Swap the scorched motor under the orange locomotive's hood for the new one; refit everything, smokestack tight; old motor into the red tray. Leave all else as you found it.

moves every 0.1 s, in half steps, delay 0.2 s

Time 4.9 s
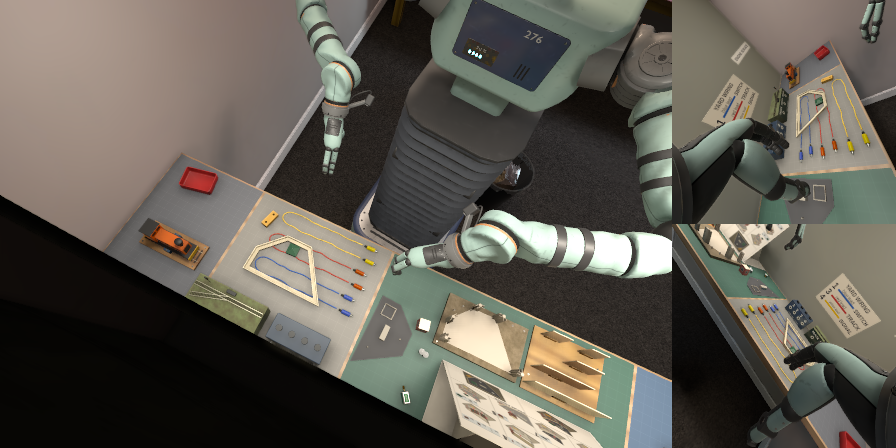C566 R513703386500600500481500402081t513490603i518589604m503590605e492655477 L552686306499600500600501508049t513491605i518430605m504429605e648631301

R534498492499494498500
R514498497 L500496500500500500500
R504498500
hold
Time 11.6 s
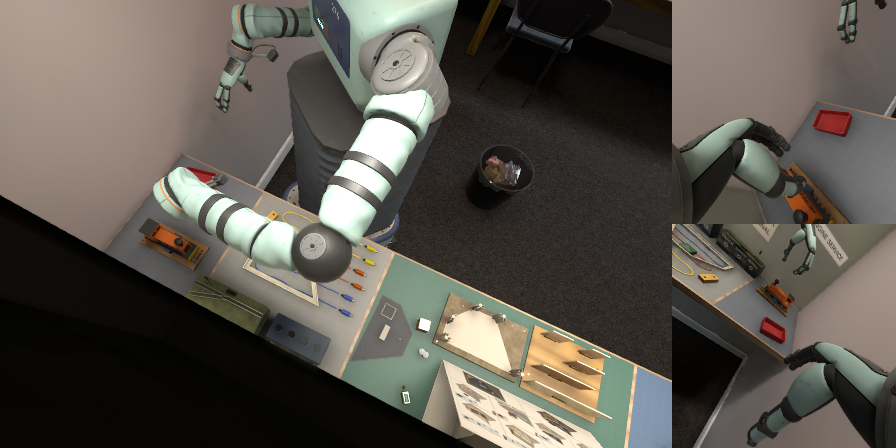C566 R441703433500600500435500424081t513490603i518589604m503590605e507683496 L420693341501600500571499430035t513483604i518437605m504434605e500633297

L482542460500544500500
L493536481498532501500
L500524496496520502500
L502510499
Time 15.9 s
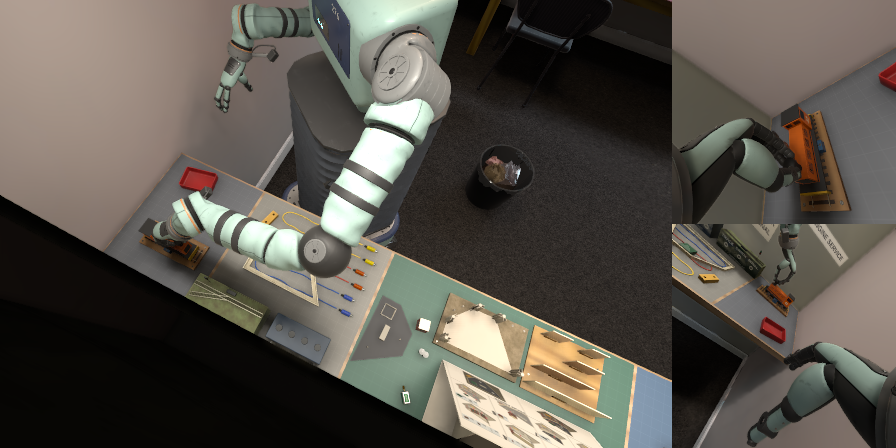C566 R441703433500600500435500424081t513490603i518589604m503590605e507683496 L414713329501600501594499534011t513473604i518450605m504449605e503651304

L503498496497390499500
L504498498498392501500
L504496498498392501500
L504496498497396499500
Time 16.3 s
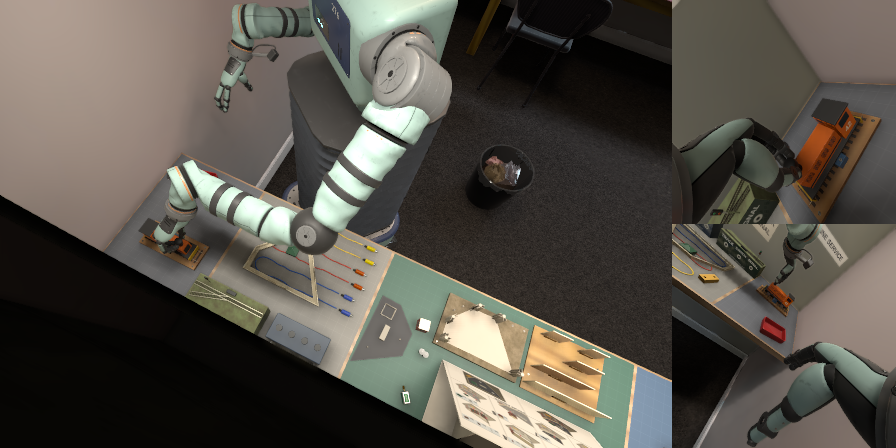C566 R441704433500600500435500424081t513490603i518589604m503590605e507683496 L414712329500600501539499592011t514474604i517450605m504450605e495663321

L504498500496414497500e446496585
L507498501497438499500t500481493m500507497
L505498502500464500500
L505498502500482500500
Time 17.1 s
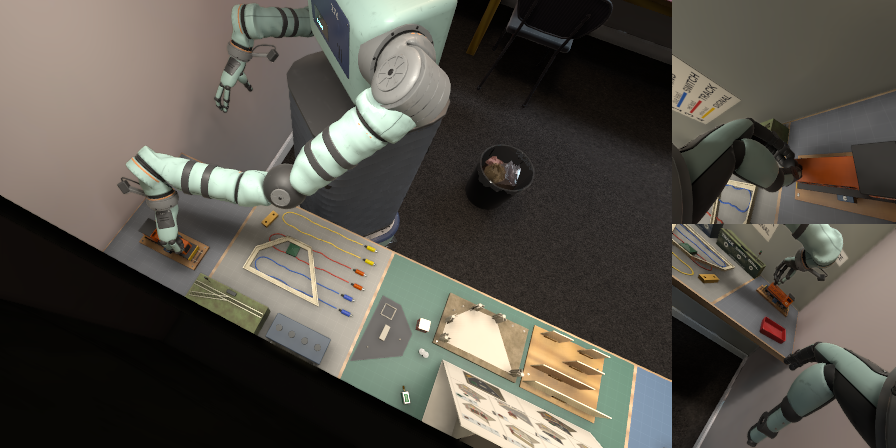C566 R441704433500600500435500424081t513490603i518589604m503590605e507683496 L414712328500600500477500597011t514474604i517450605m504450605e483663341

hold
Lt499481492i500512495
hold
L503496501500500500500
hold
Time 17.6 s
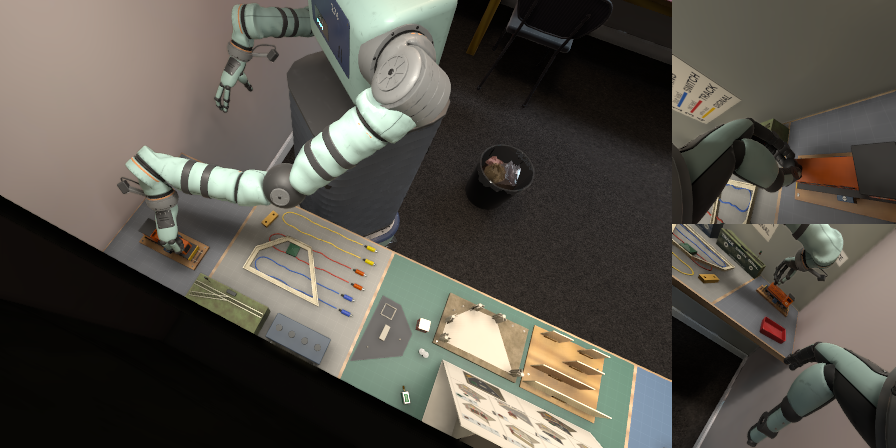C566 R441703433500600500435500424081t513490603i518589604m503590605e507683496 L414712328500600500477500597011t513473604i519451605m504450605e483663342

Li498510496m500508496
hold
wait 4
L504498500500504500500t500486495i499508497m501506497
L504498500500510500500t500495499i500503499m500502499
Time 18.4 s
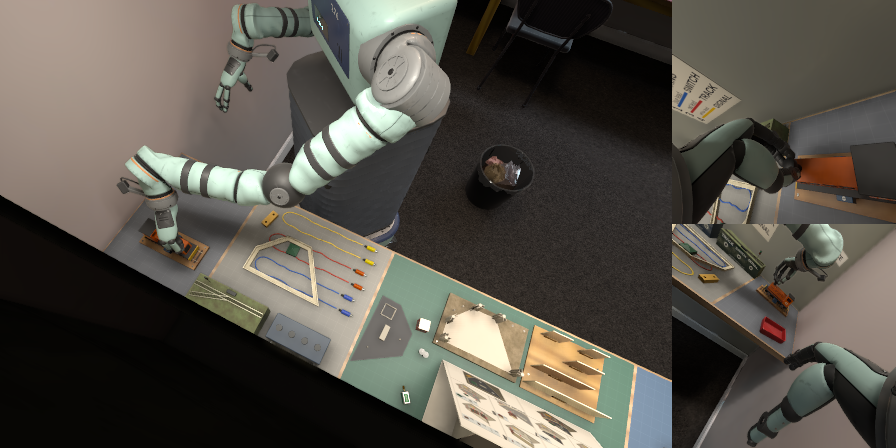C566 R441703433500600500435500424081t513490603i518589604m503590605e507683496 L414712328500600500477500597011t512473604i518451605m503449605e483663342

L502498495500510500500t500501500i500499500m500499500
L498500487500510500500t500501500i500499500m500499500
L493500481500520500500t500501499i500498500m500498500
L491498478500532500500t500500499i500497500m500497500
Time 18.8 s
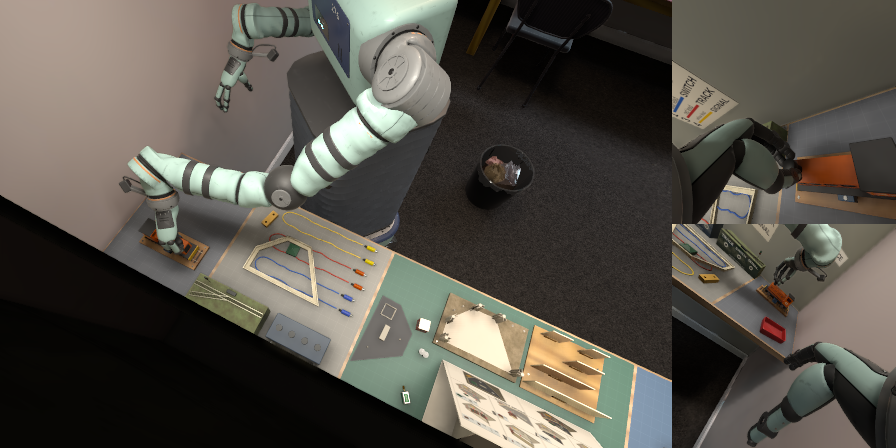C566 R441703433500600500435500424081t513490603i518589604m503590605e507683496 L413713328500600500483500599015t512477604i518450605m503449605e484663340

L493498477500538500500t500500499i500495500m500495500
L498498479500538500500t499498499i500496500
L504496480500538500500t498496499m500498500
L510496484500538500500t496496499
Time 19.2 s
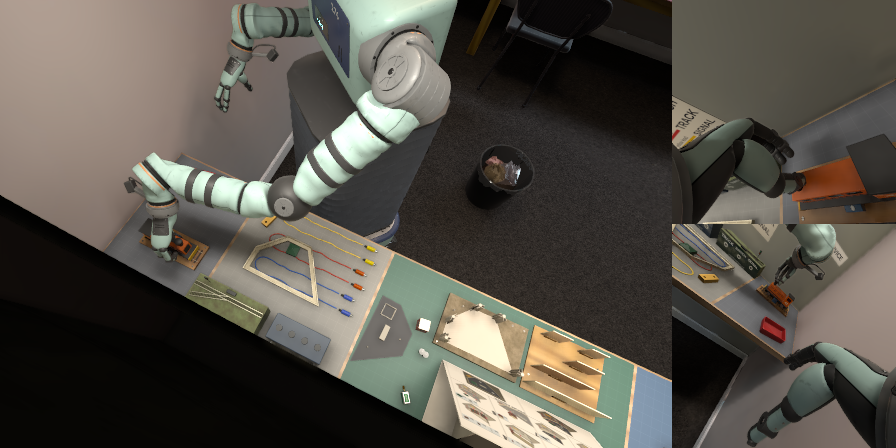C566 R441704433500600500435500424081t513490603i518589604m503590605e507683496 L411713323500600500509500600025t516482604i518446605m503444605e487663332

L516498492502538499500t493496499e535498449
L520498504503540501500t491499500e535496454
L517498512501540502500t492503500e532498464
L511498519500538500500t495506501e523496471
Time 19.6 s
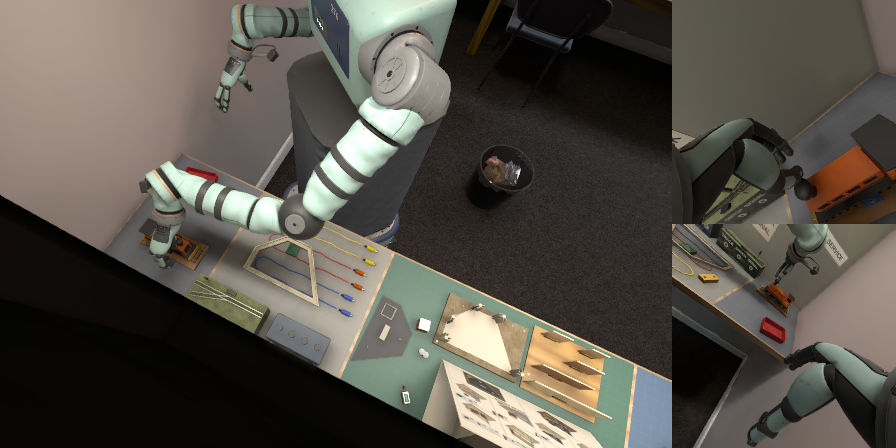C566 R441703433500600500435500424081t513490603i518589604m503590605e507683496 L413713321500600500536500593016t513473602i518445605m503444605e494663322

L503498523500538500500t498507501
L495498522500538500500t501505501
L489496519500536500500t503503501
L486496516502536499500t505501501
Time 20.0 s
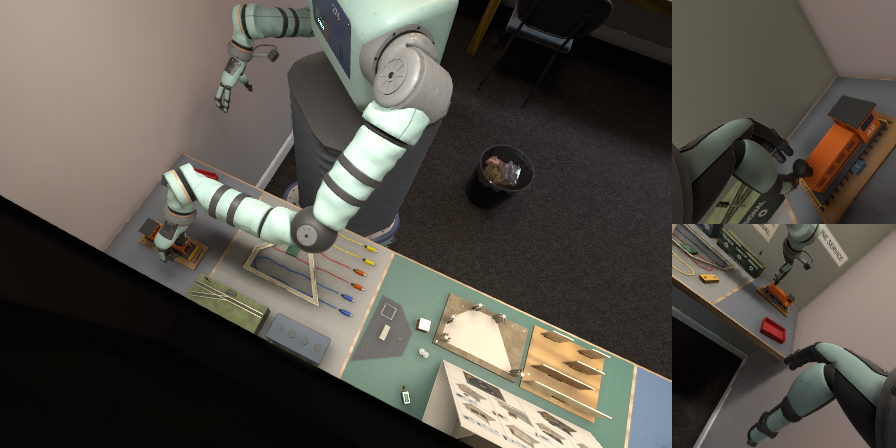C566 R441703433500600500435500424081t513490603i518589604m503590605e507683496 L414713326500600500561500579023t507479603i518445605m503444605e498661316

L484496512502536499500t506498501
L481496507501536502500t506496500
L479496499501536502500t505494499
L481496494500536500500
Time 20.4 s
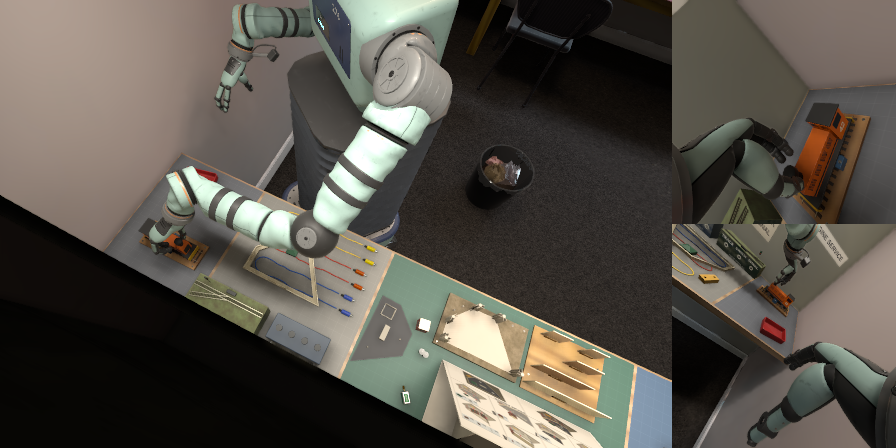C566 R441703433500600500435500424081t513490603i518589604m503590605e507683496 L410713329500600500581500559027t513484605i518445605m503444605e498658313

L488496488500536500500t500494499
L495496485501538502500t498495499e504472476
L505496484501538502500t496497499e508472471
L514498487500536500500t495499500
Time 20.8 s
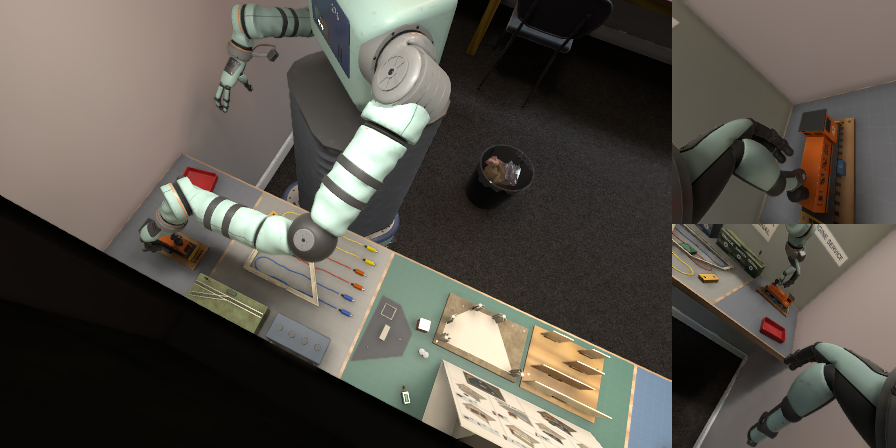C566 R441703433500600500435500424081t513490603i518589604m503590605e507683496 L407713327500600500594500534020t518477603i518445605m503444605e498653309

L517500494500536500500t494503501
L521498501500536500500t495506502
L522498509500536500500t496509502
L521500516502538499500t499510502
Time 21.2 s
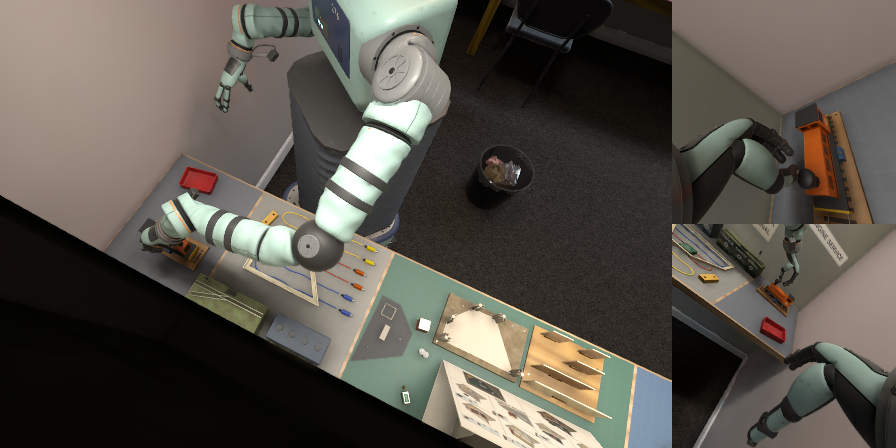C566 R441703433500600500435500424081t513490603i518589604m503590605e507683496 L410712326500600499600500507014t511471602i518445605m503444605e501649304

L515498522502538499500t501509501
L507496523500536500500t504506501
L499496525500536500500t505502500
L494498523500536500500t505499500
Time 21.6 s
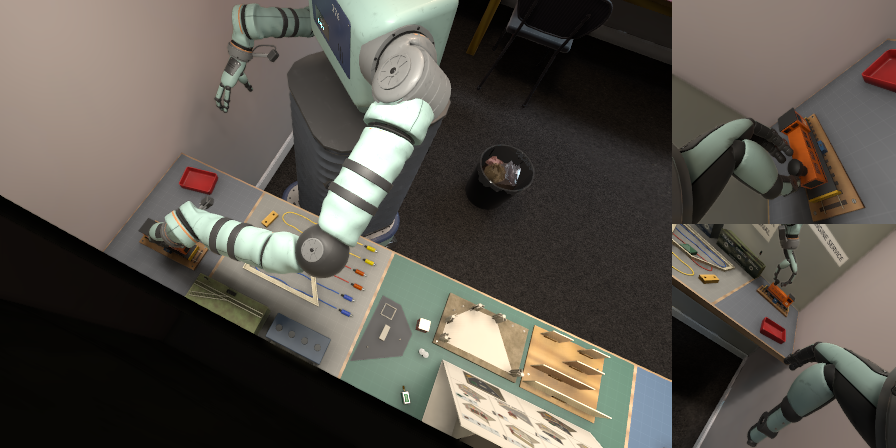C566 R441703432500600500435500424081t513490603i518589604m503590605e507683496 L413713329500600500598500478026t509483604i518445605m503444605e501645301

L489496519500536500500t504496500
L486496513500536500500t502493499
L483496506500536500500t500492499
L484496499500536500500t497491499
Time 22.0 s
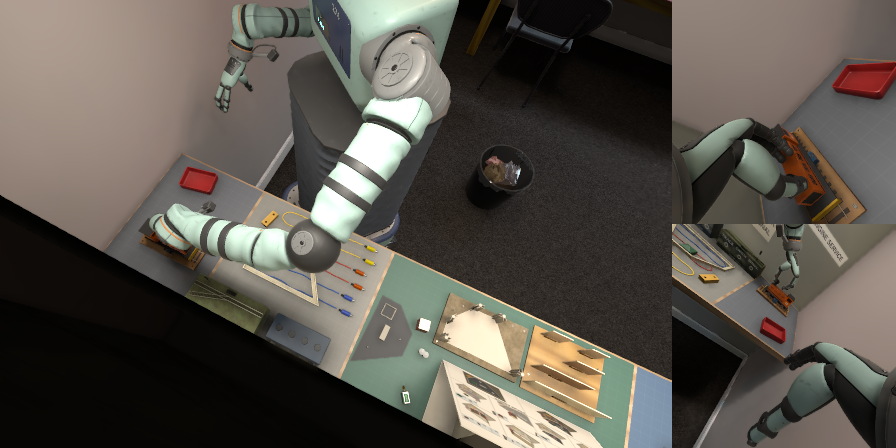C566 R441703433500600500435500424081t513490603i518589604m503590605e507683496 L411713334500600500588500452029t516485604i518445605m503444605e496644304

L490498489500538500500t494493499
L498498483500538500500t493496499
L510498484500536500500t494499499
L517498485500538500500t496502500
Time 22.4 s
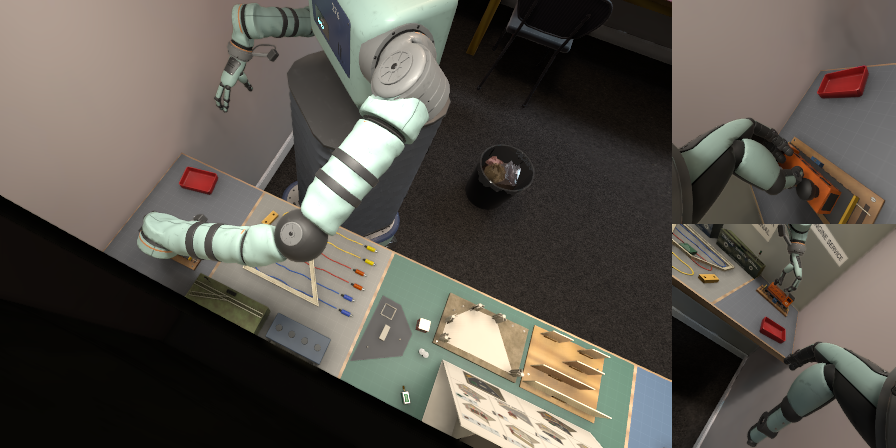C566 R441704433500600500435500424081t513490603i518589604m503590605e507683496 L408712332500600500571500429017t514473602i518445605m503444605e492646309

L521498488500538500500t498504501
L524498490498536501500t500506501
L524496495497528499500t502506501
L523496497499522498500t504502502i499501500m501502500
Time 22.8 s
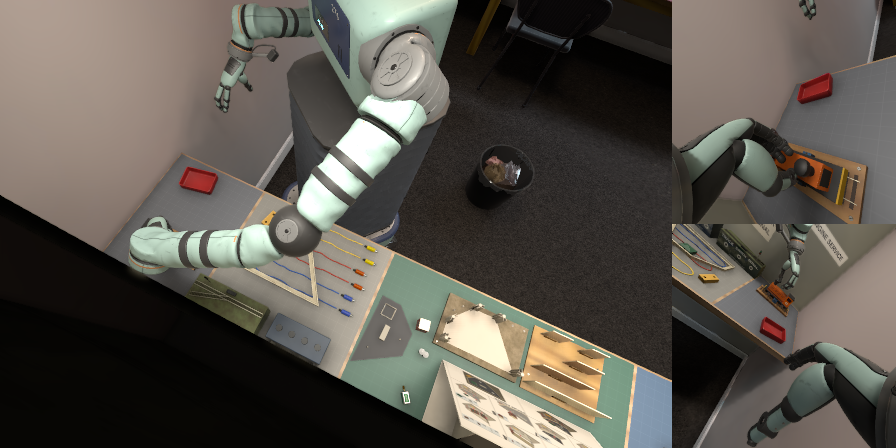C566 R441703433500600500435500424081t513490603i518589604m503590605e507683496 L412712329499600500548501412018t508474602i518445605m503444605e490647311

L515496499500516500500t504504502i499503500m501505500
L504496500500508500500
L500498500500500500500i500503501m500505500
L501498502500490500500i500503500m500505500
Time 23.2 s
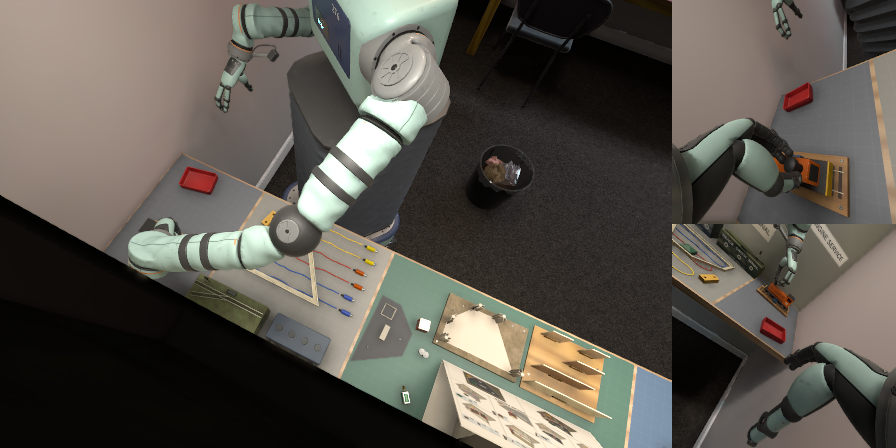C566 R441703433500600500435500424081t513490603i518589604m503590605e507683496 L415712329500600500537500407020t512479604i518447605m504447605e489647311

L503496501500470500500i500498500m500505500
L502496499500448500500t500499500i500500499m500501500
L501498497499424498500t500495499i500504499m500501499
L502498499499406498500t501489498i500509498m500503498e539472456
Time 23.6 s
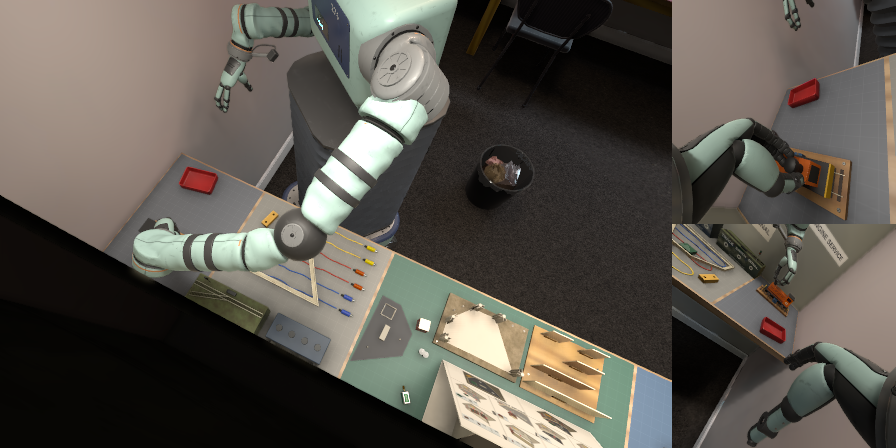C566 R441703433500600500435500424081t513490603i518589604m503590605e507683496 L414712329500600500557500418019t513481604i518447605m504451606e495647307

L503496501501404502500t501483496i499512497m500505497
L504498505501412502500i499512496m500505497e531518491
L503498505501410502500t502486496i499513496m500507498e534566519
L501496502501400502500
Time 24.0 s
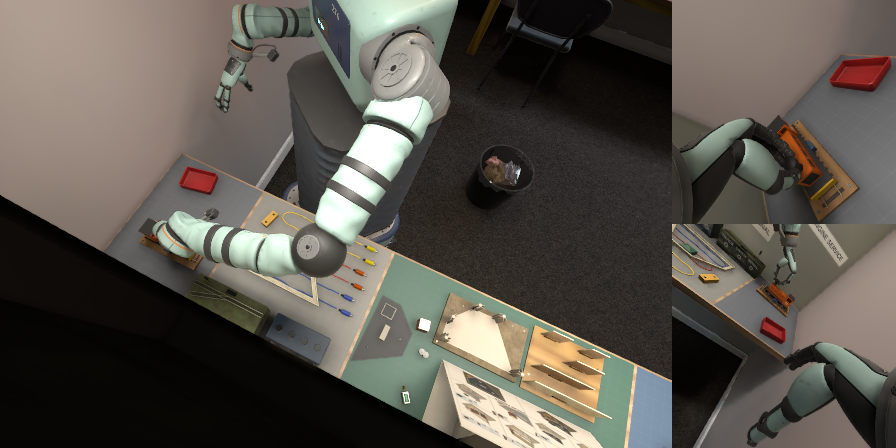C566 R441703433500600500435500424081t513490603i518589604m503590605e507683496 L414713329502600500598498481012t511475603i518450605m503450605e502645301

L500496500499392503500
L500498500498390501500t504486496m501507497
L501498502498390501500
L501498502498390501500
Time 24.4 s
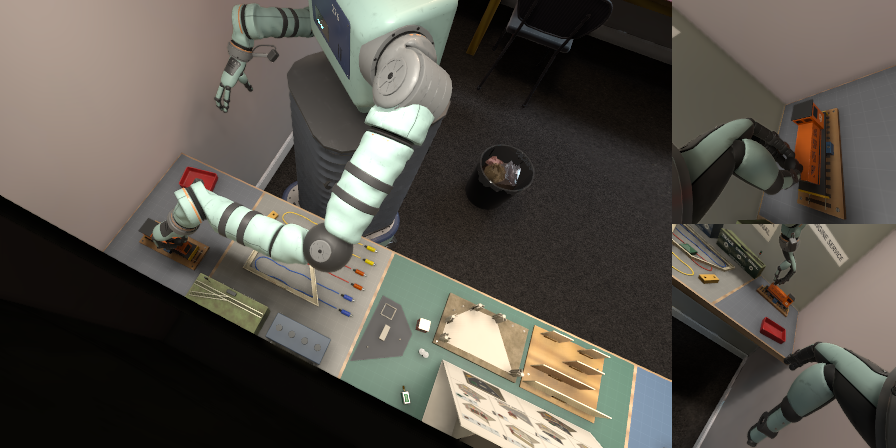C566 R441703433500600500435500424081t513490603i518589604m503590605e507683496 L414712328501600501582499558012t512475604i518450605m504452605e503659311

L501498502498390501500
L500496500497390499500
L501498502497400499500
L502498504497420499500t505483495i499509496m500504498e444482576
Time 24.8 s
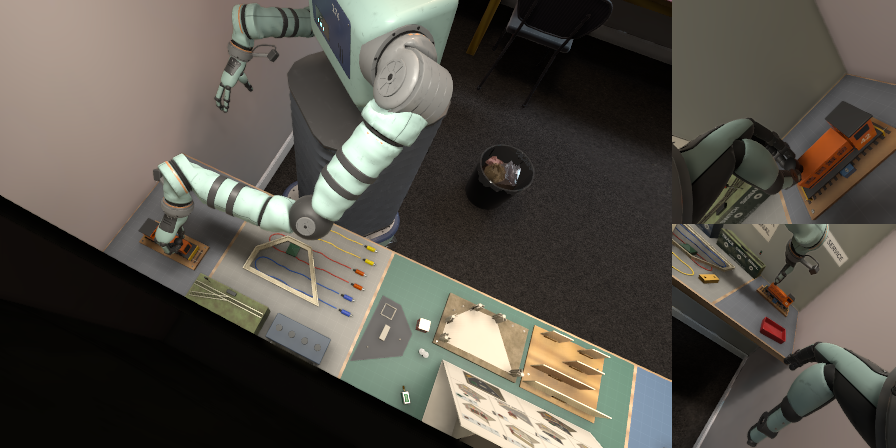C566 R441703433500600500435500424081t513490603i518589604m503590605e507684496 L414712328500600501523499597012t511476604i518452605m504452605e493668333

L502496504497446499500
L502494504499470498500
L501492502500486500500
hold
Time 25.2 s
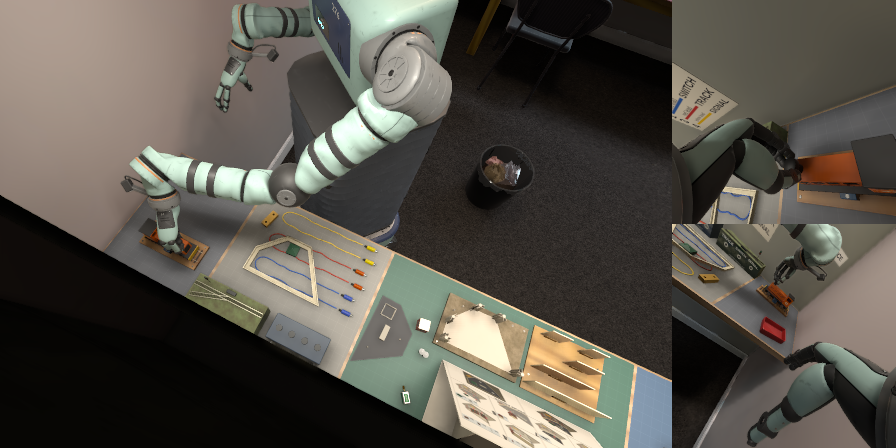C566 R441704433500600500435500424081t513490603i518589604m503590605e507683496 L414712328500600500479500598012t512475604i518450605m504451605e484665344

Lt504485495i499512495m500506497
hold
hold
L501496502500504500500t502492498i500507498m500503499
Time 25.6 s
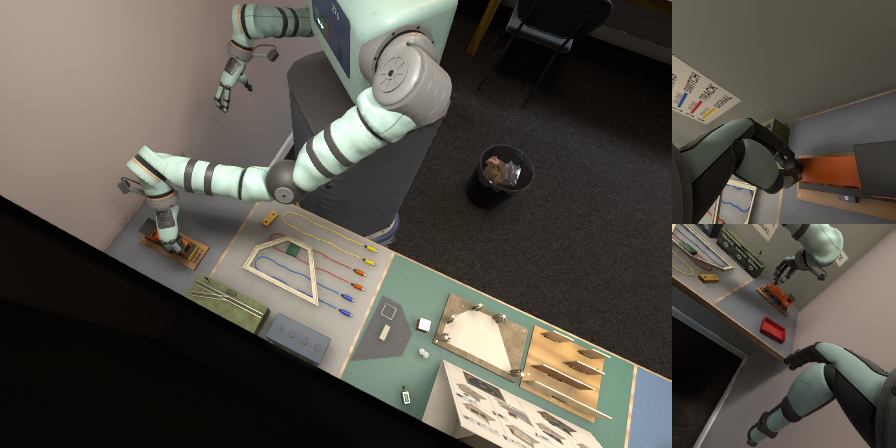C566 R441703433500600500435500424081t513490603i518589604m503590605e507683496 L414712328500600500477500597012t513475604i517450605m503452605e484665345

L501498502500508500500t500499500i500501500m501500500
L501498502500510500500t500501500i500499500m500499500
L501498502500514500500t500502500i500499500m500498500
L500498500500530500500t500502500i500499500m500498500
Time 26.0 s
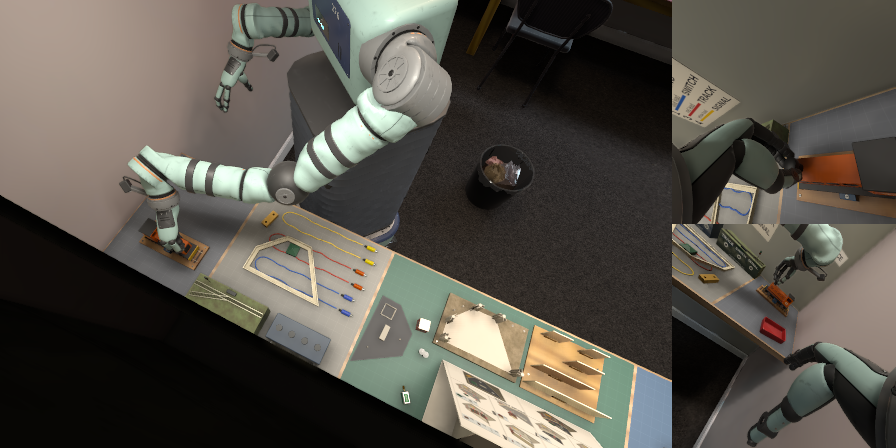C566 R441703433500600500435500424081t513490603i518589604m503590605e507683496 L414712328500600500483500599015t513476604i517448606m503450606e485666344

L500498500500552500500t500503500i500498500m500497500
L500496500501576502500t500504500i500495499m500492499e548506421
L502496499501596502500t500502500
L503498501500606500500m500496500
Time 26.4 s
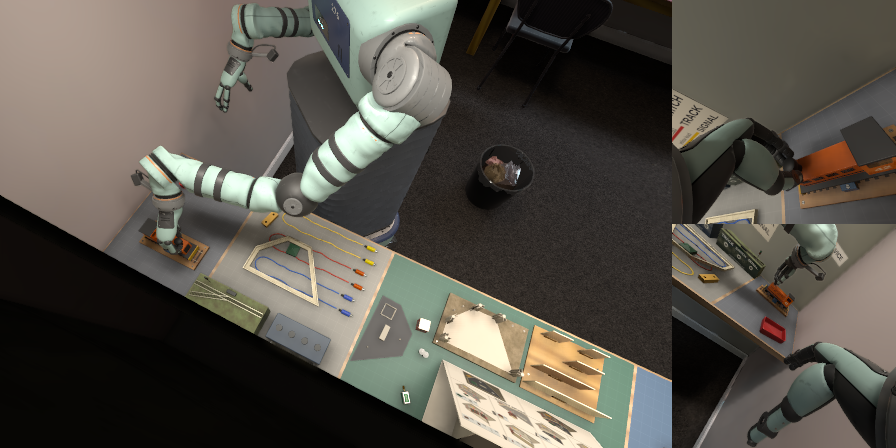C566 R441704433500600500435500424081t513490603i518589604m503590605e507683496 L414712329500600500520500598021t513479604i517445606m503446606e492668334

L503498501502606499500t500499500e548460398
L503496501503606501500
L503496501503606501500
L503496501502608499500
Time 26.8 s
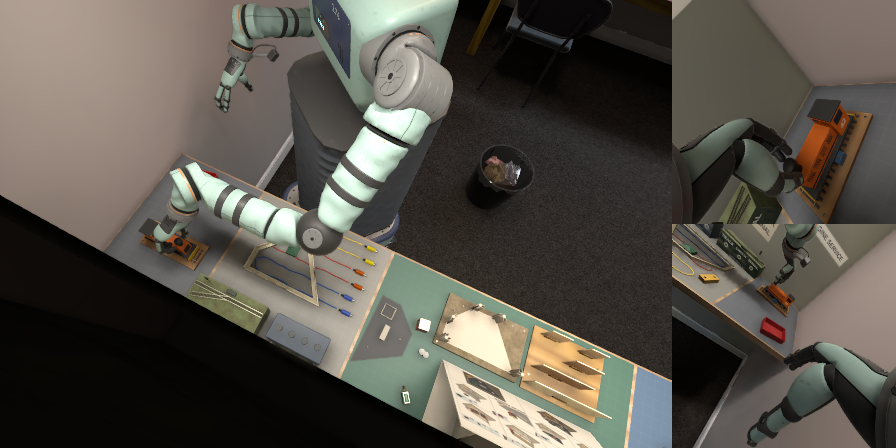C566 R441703433500600500435500424081t513490603i518589604m503590605e507683496 L414713329501600499590500544025t513479604i517442605m503442605e502661312

L502496499502606499500
L502494499503600501500e481428465
L500492496503594501500
L496492493503594501500
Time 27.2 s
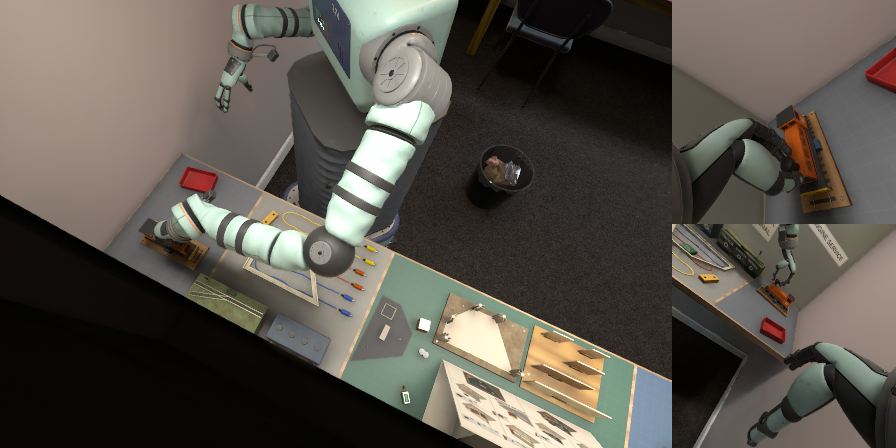C566 R441703433500600500435500424081t513490603i518589604m503590605e507683496 L415713330501600499597498475024t513479604i517442605m503442605e503647301

L496494497503600501500
L499492503504592503500
L502494504503574501500m500502500
L502496504500548500500t500496501i500503501m500506500
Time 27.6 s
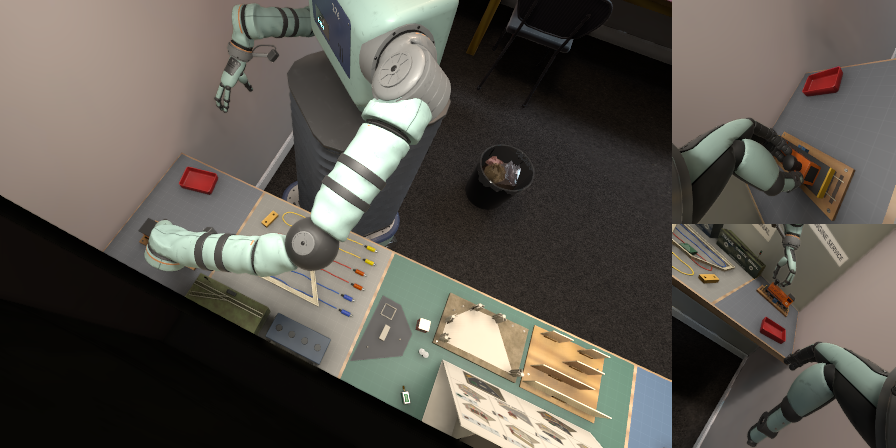C566 R441703433500600500435500424081t513490603i518589604m503590605e507683496 L415713329500600500557500418024t513479604i517442605m503442605e495646307

L501494502498522501500
Lt500495500i501505500m500506500
L501496502500496500500t500494500i501507500m500506500
L501498502500476500500t500498500i500507500m500506500
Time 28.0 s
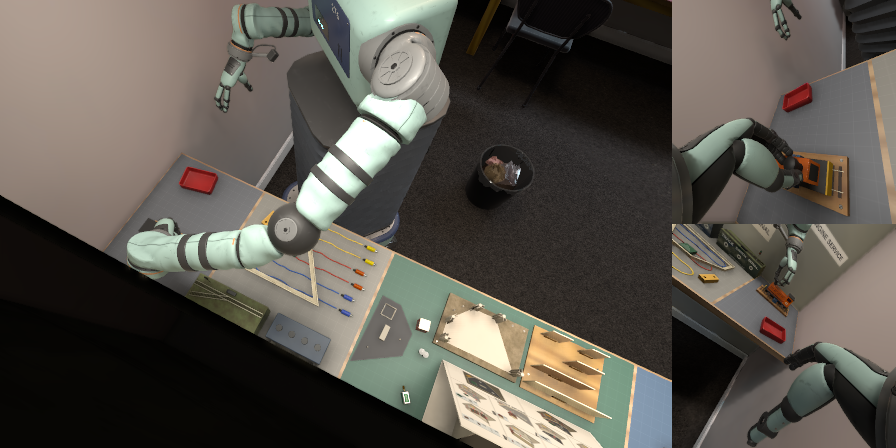C566 R441703433500600500435500424081t513490603i518589604m503590605e507683496 L415712329500600500537500407017t513476605i517445606m503448606e489646311

L501498502500454500500i500504499m500501499
L502498499500430500500t501491497i499503498m500502498
L501498497497410499500t502484495i499507497m501503498e543476452
L502498499500404500500t502479493i499511496m501506498
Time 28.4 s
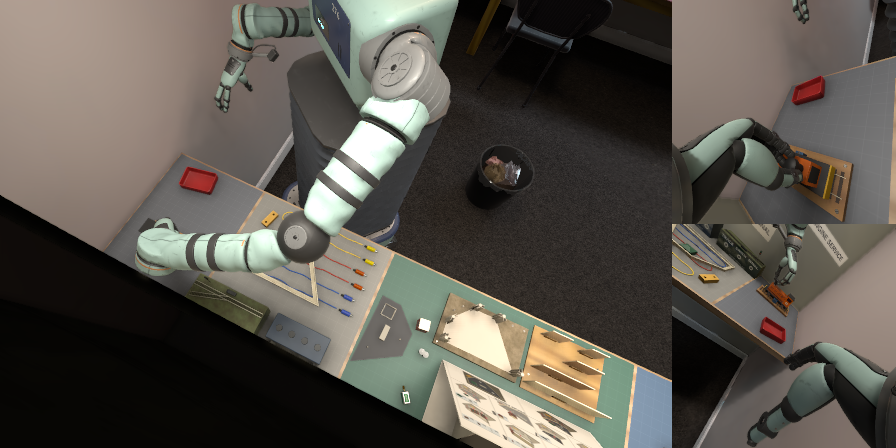C566 R441703433500600500435500424081t513490603i518589604m503590605e507683496 L414712329501600500565499424014t513476605i518449606m503450605e496646305

L502498504503410501500e529504486
L501498506503412501500t501482493i499513495m500506497e533554513
L500498504501402502500t502482493
L500496500498394501500i499512496
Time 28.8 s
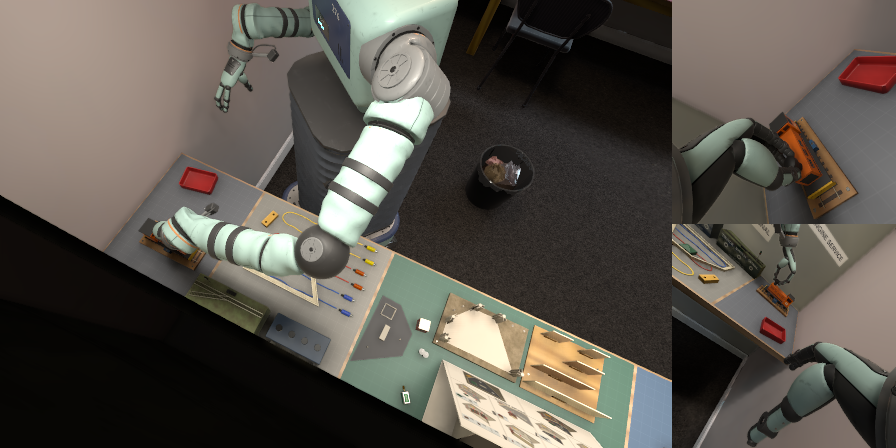C566 R441703432500600500435500424081t513490603i518589604m503590605e507683496 L415713329501600500599499484011t512473605i518449605m503450606e503647301

L499496498498390501500
L499498498498390501500
L500498500497390499500
L502498499497390499500
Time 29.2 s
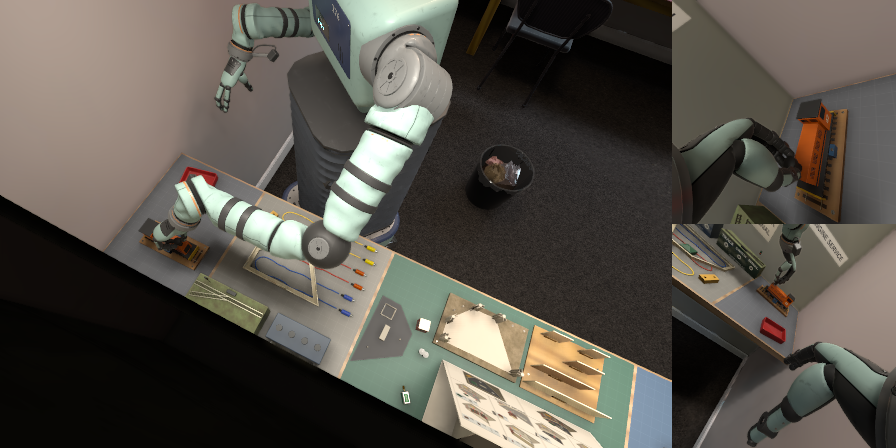C566 R441703433500600500435500424081t513490603i518589604m503590605e507684496 L414712329499600501573499569011t512474604i518449605m503451605e502661313

L501498497497390499500
L502500499498396496500
L505500502498414496500e442488586
L505500502498436496500
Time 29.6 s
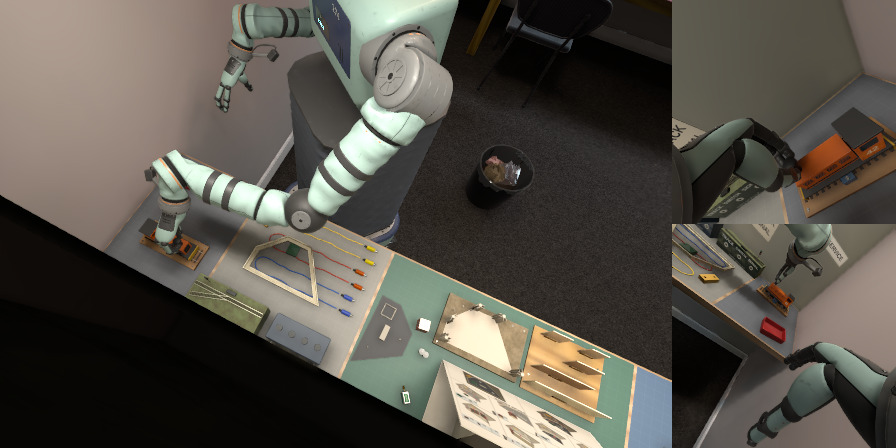C566 R441703433500600500435500424081t513490603i518589604m503590605e507684496 L414712328499600501510499599011t512474604i518449605m503451605e490668336

L505496502498464496500t504481493m501505498
L505494502499484498500
hold
hold
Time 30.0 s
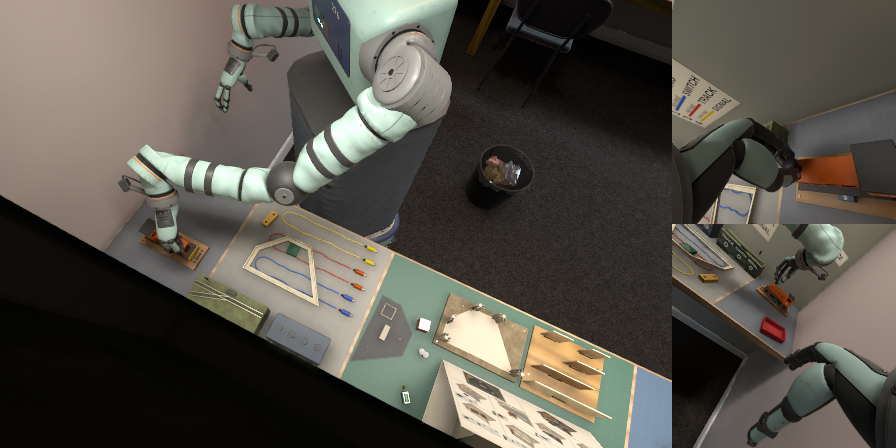C566 R441704433500600500435500424081t513490603i518589604m503590605e507683496 L414711328499600500478500598011t512473604i518449606m503450605e484665344

L503498501501500497500
L503498501
L503496501
L504488500
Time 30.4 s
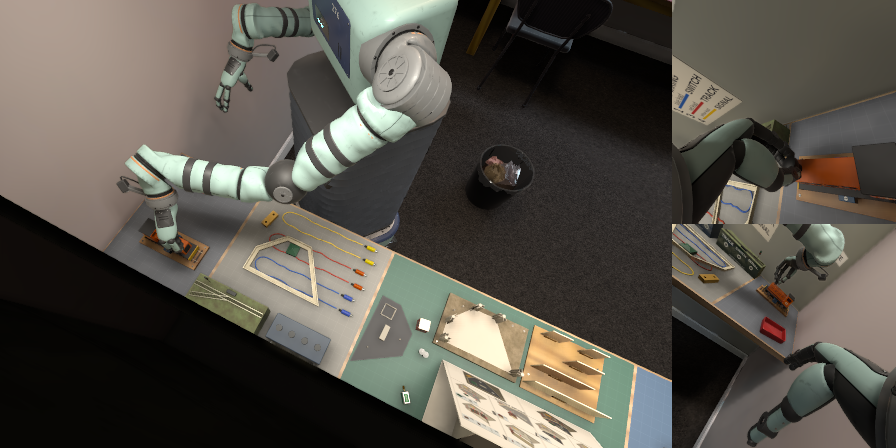C566 R441703433500600500435500424081t513490603i518589604m503590605e507683496 L414711328500600500477500597011t513473604i518449606m504450605e483664345

L504478500
L511470504500504500500
L521470507500508500500
L547492515500518500500t502482494i499512495m500506498
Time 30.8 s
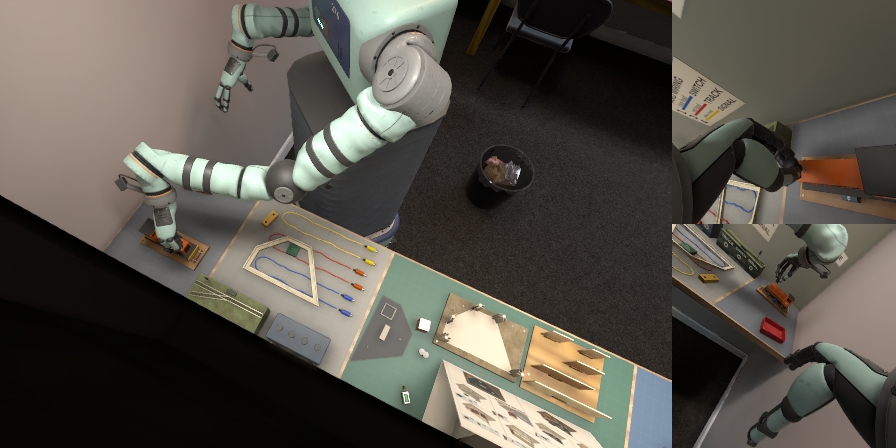C566 R441704433500600500435500424081t513490603i518589604m503590605e507683496 L415707329500600500480500598011t513473604i518449606m504450605e485666345

L571518523500528500500e583560484
L587534528500536500500e599558469
L585544527500538500500
L554558520500534500500
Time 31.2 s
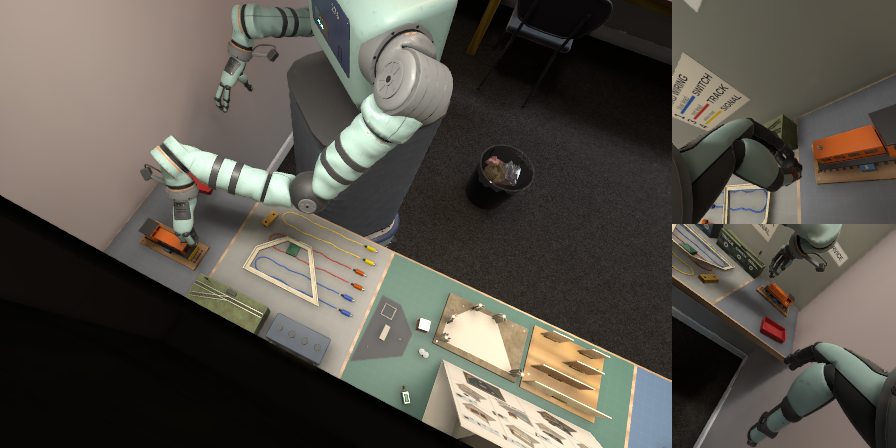C566 R441704433500600500435500424081t513490603i518589604m503590605e507683496 L428710333500600500498500600011t513473604i517449605m503451605e501677342

L525566510501528497500
L510560502501516497500
L502544499e501492479
L503526501
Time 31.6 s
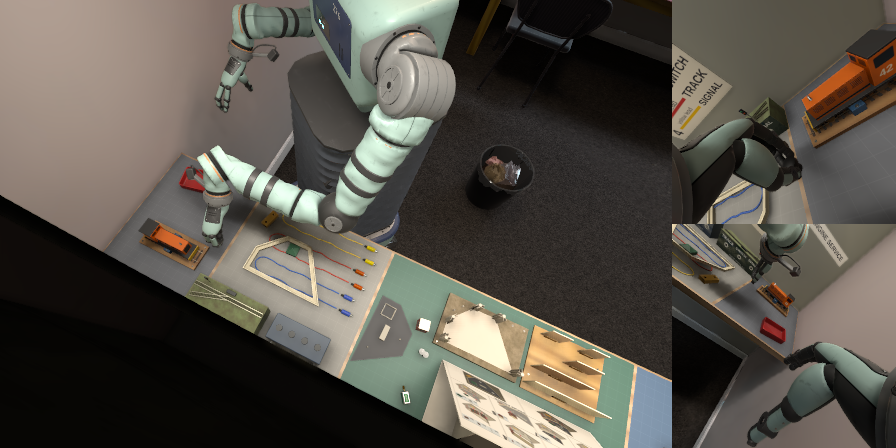C566 R441704433500600500435500424081t513490603i518589604m503590605e507683496 L436724336500600500518500598011t513473604i517449605m503451605e511679334

L503514501
hold
hold
L502498499t501483495
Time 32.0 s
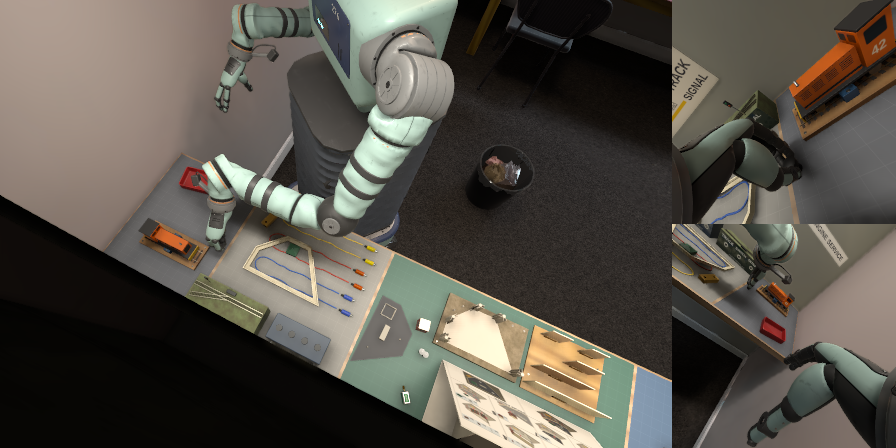C566 R441703433500600500435500424081t513490603i518589604m503590605e507683496 L436728336500600500519500598011t513473604i517449605m503451605e510678332

Lt501492498i500506498m500503499
L502500499t500500499i500499500m500499500
Lt500501500
Lt500501500i500498500m500498500
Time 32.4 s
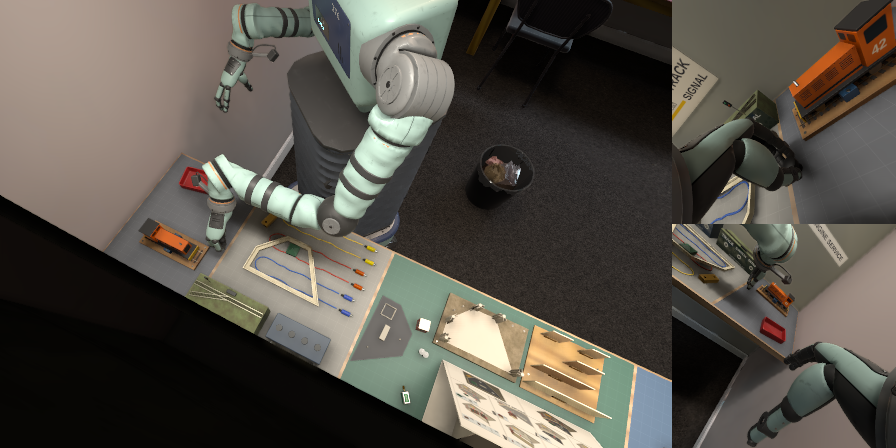C566 R441703433500600500435500424081t513490603i518589604m503590605e507683496 L436728336500600500519500598014t513475604i518448605m503450605e510678332

L501498502t500501500i500498500m500498500
L501494502t500502500i500497500m500496500
L502486499t500507500i500492500m500490500
L502478499t500506500i500494500
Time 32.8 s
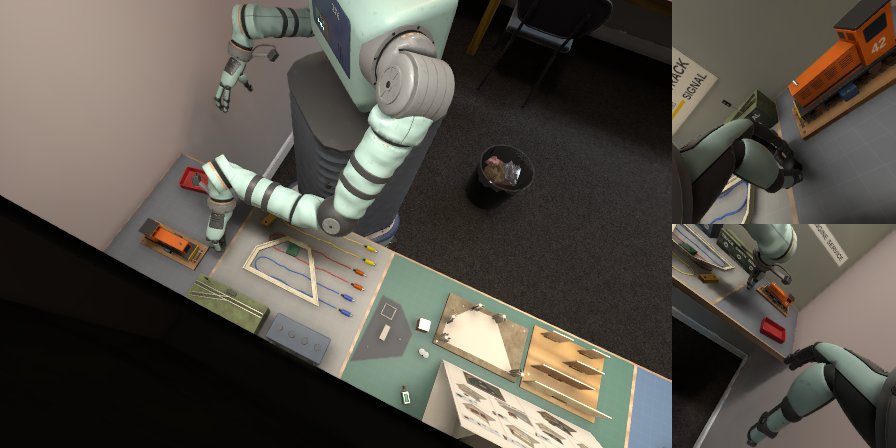C566 R441703433500600500435500424081t513490603i518589604m503590605e507683496 L436728336500600500518500598018t513476605i518445605m503448605e510678332

L502464499m501494500
L500448500500502500500
L486432498500504500500e487494502
L467428496500508500500t500502500i500498500m500499500e469484495
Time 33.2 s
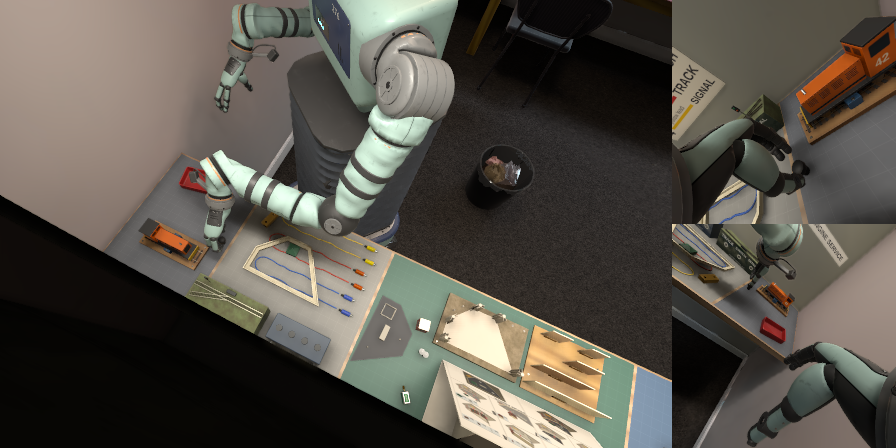C566 R441703433500600500435500424081t513490603i518589604m503590605e507683496 L435719336500600500520500598030t513482605i518440605m504439605e511679333

L437446491500518500500t500507500i500493500m500494500
L411472486500524500500t500506500
L403484483498526501500
L412490483499524503500t500499500i500501500m500501500
